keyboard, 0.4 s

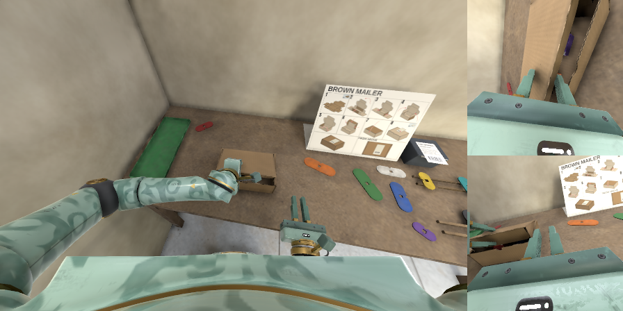R 204 485 169, 15 8 99, 99 1 -15, 17. L 20 521 304, 26 71 65, -9 69 -71, 41. Base. Head 0 54. Camera 629, 0 81 58, 100 0 0

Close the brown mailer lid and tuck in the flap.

L> a1 r7 s6 k16 e1 j2 z11
